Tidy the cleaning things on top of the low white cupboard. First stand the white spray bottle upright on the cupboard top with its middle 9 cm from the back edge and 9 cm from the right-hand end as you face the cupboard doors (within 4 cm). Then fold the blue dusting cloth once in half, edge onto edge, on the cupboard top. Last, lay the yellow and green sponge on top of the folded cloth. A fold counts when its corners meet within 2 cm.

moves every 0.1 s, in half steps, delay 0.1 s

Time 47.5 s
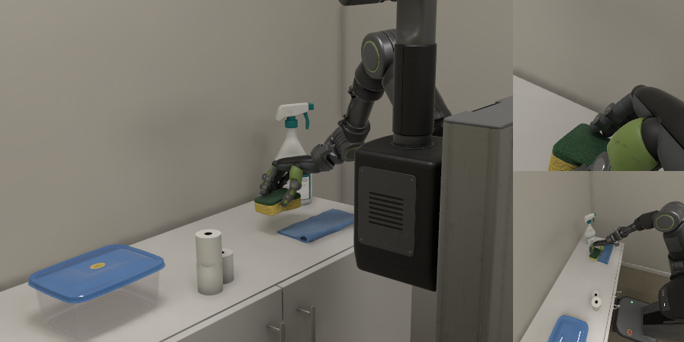C516 R507629659453585476424475560045t517516614i525573614m507581614r488574611l472574599e561542605

R609512537502492502500
R590518529502494502500
R567528521502496502500
R538540513
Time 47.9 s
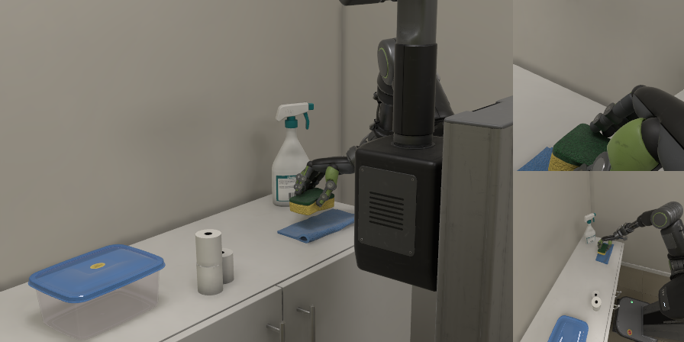C516 R526632666452584475422472556045t517516614i525573614m507581614r488574611l472574599e569546612

R519548506
R506542501
R502530498
R500514498
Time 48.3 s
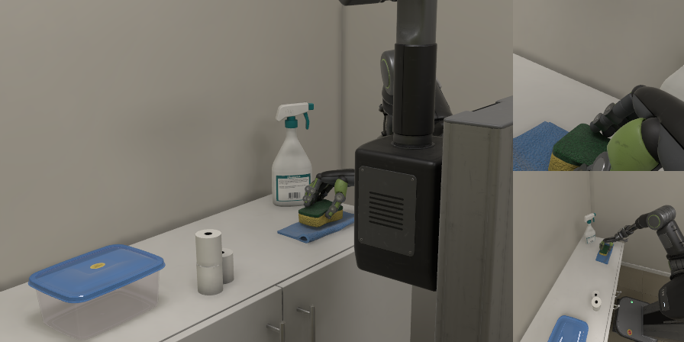C516 R530640667452584475422472556045t517516614i525573614m507581614r488574611l472574599e571552618

R498504498
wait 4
R498498498
R496498497
hold
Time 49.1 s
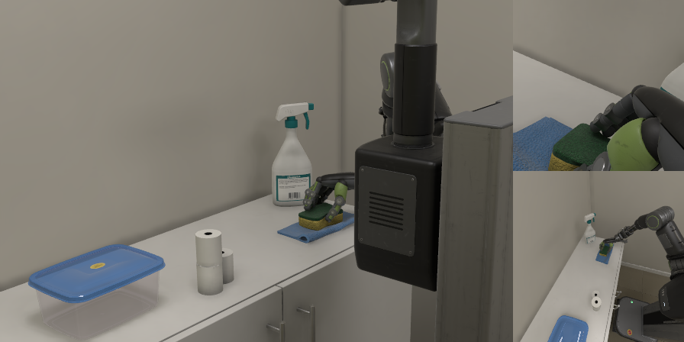C516 R530642667452584475422472556045t517516614i525573614m507581614r488574611l472574599e571554619

hold
hold
Rr500498500l500498500
R500500498t499499500i500508500m500504501r500504501l500504500
Rt499490500i501519498m500514501r500516501l499514497
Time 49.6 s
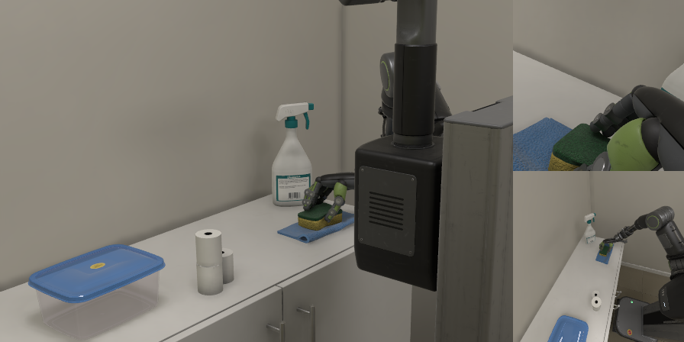C516 R530642667452584475422472556046t517516614i525574614m507581614r488575611l472573599e571554619

R500498498t499484499i500524496m500518500r500525499l499522493
Rt500485499i500519496m499516499r500521498l499518493
R500498498i500512497m499510499r500511498
Rt500496500r500505498l499505497
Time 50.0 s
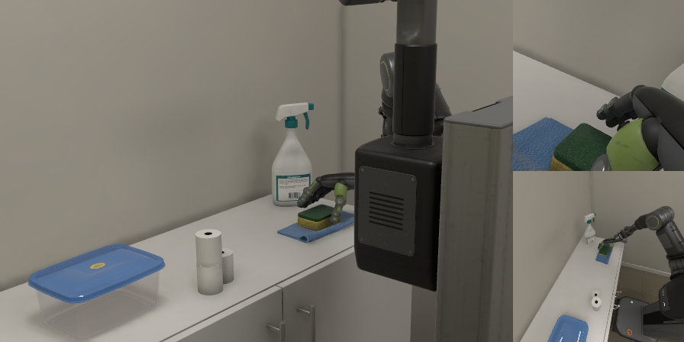C516 R530642667452584475422472556081t516500613i525595611m507599614r488599611l471594593e571554619

R498494498t500499500i500504499m500502500
R498470498l500501500
R500442498r500502499l500499501e504466476
R503416493l500499501
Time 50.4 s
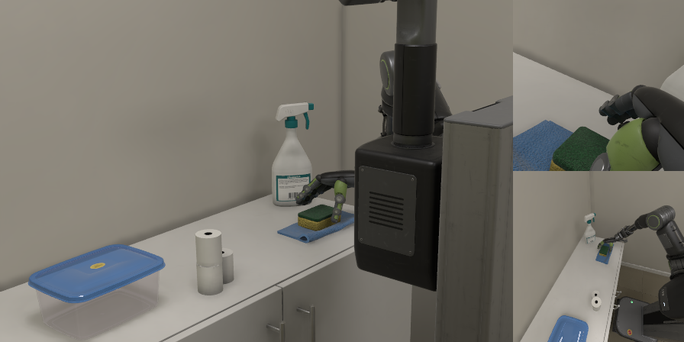C516 R530639667452584475422472556084t516498613i525600610m506603614r488599611l471598591e571553618

R509404483l500501500
R515396472
R519396465
R519410465
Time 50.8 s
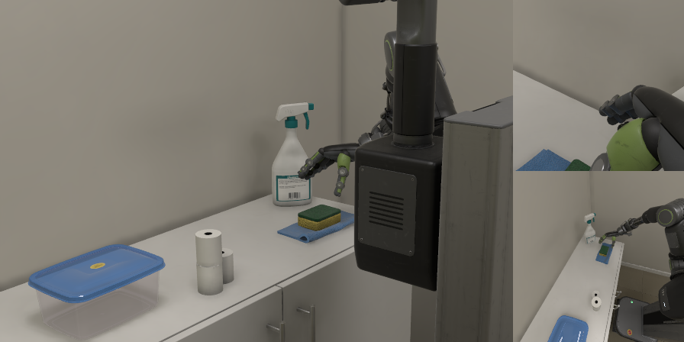C516 R532624665452584475422472556084t516498613i525600610m506603614r488598611l471597591e571542609

R516430470e483470452
R510460481e479488474
hold
hold
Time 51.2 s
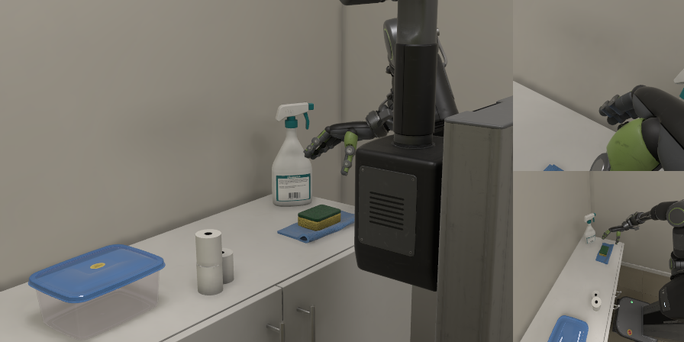C516 R535609659452584475422472556084t516498613i525600610m506603614r488598611l471597591e569535598

hold
hold
hold
hold
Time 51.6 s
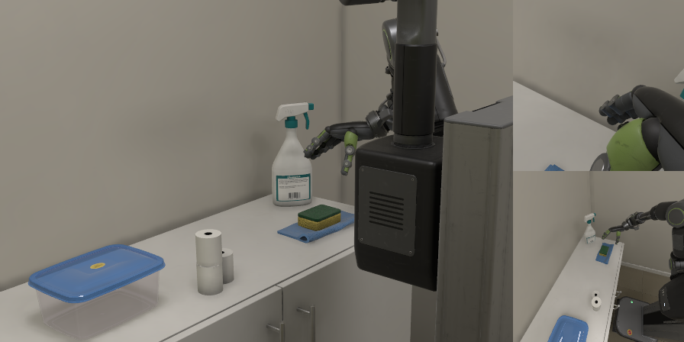C516 R535609660452584475422472556084t516498613i525600610m506603614r488598611l471597591e569535598

hold
hold
hold
hold
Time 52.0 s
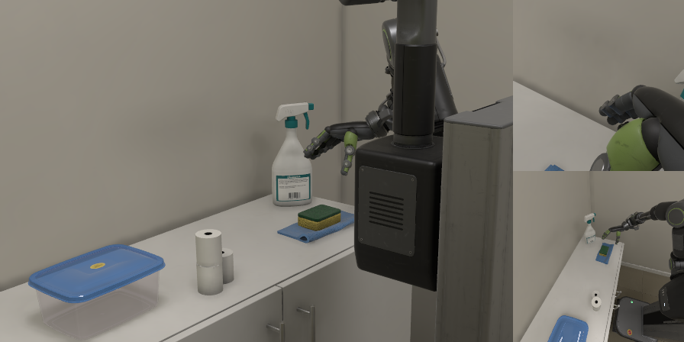C516 R535609660452584475422472556084t516498613i525600610m506603614r488598611l471597591e569535599

hold
hold
hold
hold
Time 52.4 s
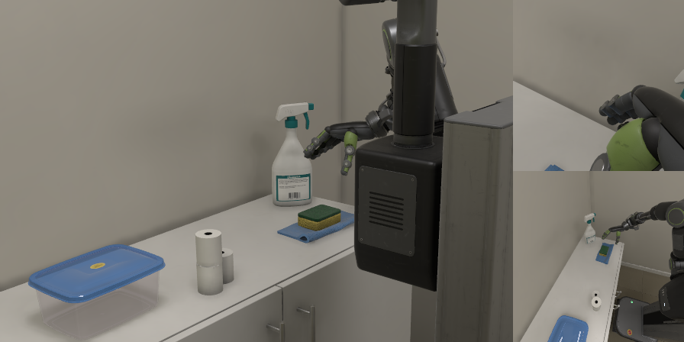C516 R535609660452584475422472556084t516498613i525600610m506603614r488598611l471597591e569535599

done
